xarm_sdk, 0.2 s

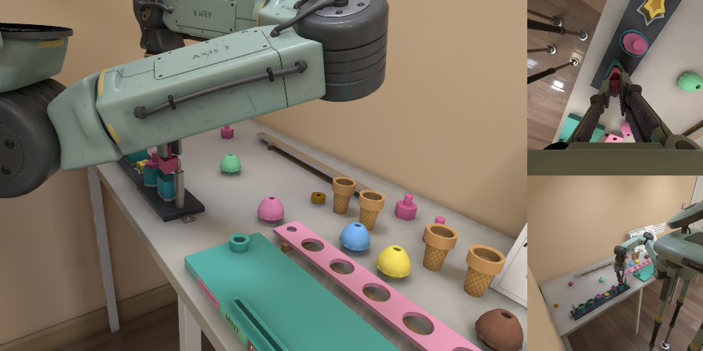R 464 193 122, -1 0 -100, 88 48 -1, 13. Base. Camera 214 -455 370, 55 73 -41, 81 -58 6
arm.set_servo_cartesian([464.4, 193.3, 121.6, -179.5, -0.2, 118.7])
arm.set_gripper_position(95)
base.move(0.0, 0.0, 0.0)

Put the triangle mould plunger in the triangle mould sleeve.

arm.set_servo_cartesian([464.9, 193.4, 119.5, -179.5, -0.2, 118.7])
arm.set_gripper_position(0)
base.move(0.0, 0.1, 0.0)
